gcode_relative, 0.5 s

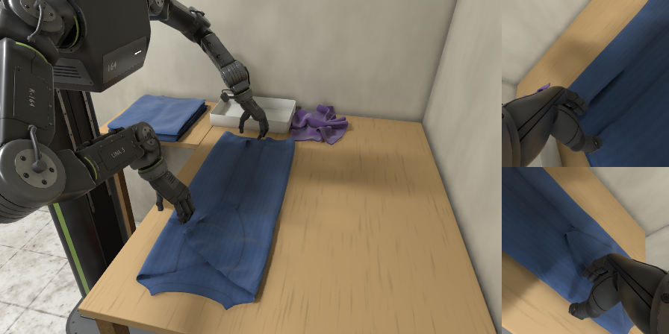R 272 -152 52, -22 -1 -98, 98 2 -22, 50, tips 12 9 104, 18 71 106, 3 71 105, -11 71 102, -23 73 91. L 361 284 54, -19 2 -98, -98 7 19, 51, tips 12 -8 104, 18 -71 105, 3 -71 105, -11 -71 102, -23 -73 92. Base. Camera 611 -768 612, -19 82 -54, 97 23 0

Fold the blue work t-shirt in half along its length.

T1 G91 G1 X12.6 Y-7.4 Z23.1 A0.4 B-2.4 C4.5 S48.8
T1 M100 (thumb) 0.1 -1.2 0.0
T1 M100 (index) 0.0 -0.9 0.0
T1 M100 (little) 0.7 -1.2 -0.5
T2 G91 G1 X-8.0 Y-35.3 Z19.8 A-0.4 B-2.8 C-7.2 S48.5
T2 M100 (thumb) 0.1 -1.0 0.0
T2 M100 (index) 0.0 1.4 0.0
T2 M100 (middle) 0.0 0.9 0.0
T2 M100 (ring) 0.0 0.9 0.0
T2 M100 (little) 0.1 1.2 0.1
